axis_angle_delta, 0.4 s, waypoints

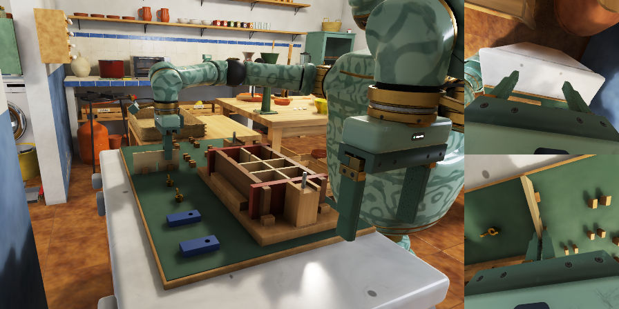R 632 -204 60, 0 0 -100, 9 -100 0, 5. L 468 393 166, -1 0 -100, 100 9 -1, 88. Base. Camera 740 632 347, -32 -89 -32, -94 33 4

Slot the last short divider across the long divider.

right position: 0.0 0.0 1.4; rotation: 0.25 0.86 0.45 0.4; gripper: 0.0
left position: 0.9 -1.2 -0.4
base: 0.0 0.0 0.0
